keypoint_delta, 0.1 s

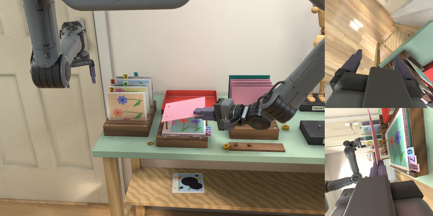R 103 483 974, -84 18 52, 20 98 -2, 5. L -351 452 1235, 0 100 0, 92 0 39, 94. Base. Camera 599, -2 43 90, 100 4 0

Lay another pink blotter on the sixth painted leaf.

R500504501501504500499494500 L500500500
